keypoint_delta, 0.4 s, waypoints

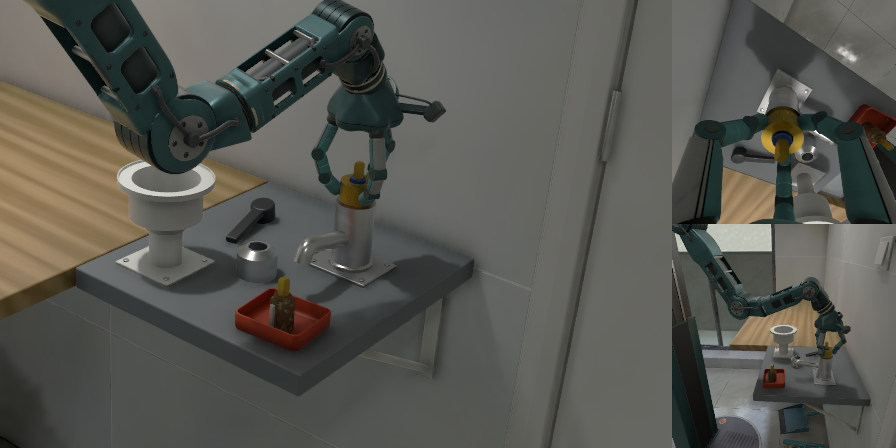R 76 606 1390, 0 100 0, -60 0 -80, 40, tips 0 -29 151, 23 13 152, -25 14 152. Base. Camera 1606, 3 43 90, 100 -8 0

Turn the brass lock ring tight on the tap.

R499497503494500488509500508t500499500i500500501m500500501 B500500500
